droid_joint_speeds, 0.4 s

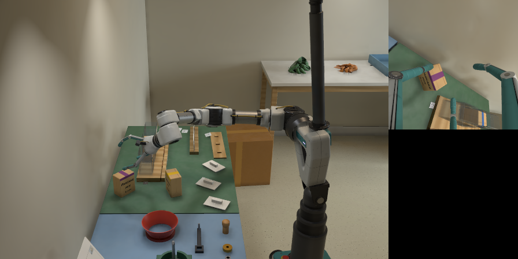R joints 98 16 -70 67 -153 97 -47, 861 -150 194, 65 -49 -58, -28 -87 42, 114, tips 0 -63 199, 55 31 199, -54 31 200. Torso joints 240. Base. Camera 808 1618 1156, -13 -89 -43, -99 14 0

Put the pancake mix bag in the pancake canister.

[0.11, -0.39, -0.33, -0.70, 0.01, -0.06, 0.34, 0.35, 0.000, 0.000, 0.000, 0.000, 0.000, 0.000, 0.000, 0.000, 0.000, 0.000, 0.000, 0.000, 0.000]
